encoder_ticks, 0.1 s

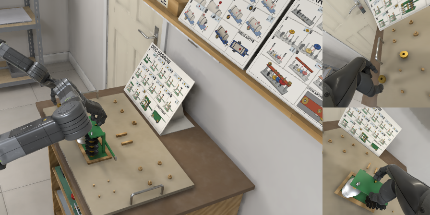R joints 122 17 -109 106 -107 72 -87, 503 0 149, 0 0 -100, 100 -1 0, 42, tips 15 19 124, 23 75 125, 7 77 125, -10 43 57, -22 41 52. L joints 120 69 -123 125 52 -75 94, 460 340 61, 0 0 -100, -87 -50 0, 23, tips 15 -20 124, 15 -73 126, 6 -43 74, -10 -40 67, -21 -39 60. Torso joints 214. Base. Camera 64 -1255 1157, 43 71 -56, 88 -46 9
3440,2247,813,3252,827,2871,1061,42,15,19,124,23,75,125,7,77,125,-10,43,57,-22,41,52,3409,2835,651,3473,2635,1189,3113,23,15,-20,124,15,-73,126,6,-43,74,-10,-40,67,-21,-39,60,214,0,0,2048

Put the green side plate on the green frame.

3438,2248,811,3251,824,2868,1060,27,17,36,121,23,68,124,6,68,123,-10,43,56,-22,41,52,3409,2835,651,3473,2635,1189,3113,23,15,-20,125,15,-73,126,6,-43,74,-10,-40,67,-21,-39,60,214,0,0,2048
